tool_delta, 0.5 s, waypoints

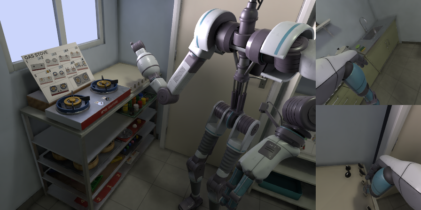R -62 614 1713, -17 92 35, 83 -6 55, 20, tips 22 38 153, 30 78 155, 6 78 155. L 267 463 376, 0 100 0, 82 0 58, 119, tips 22 14 152, 30 -130 154, 6 -130 154. Base. Camera 755, 4 50 86, 100 -7 0

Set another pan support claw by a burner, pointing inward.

R537607561478496553499t500500500i500499500m500499500 L500501500 B500500500
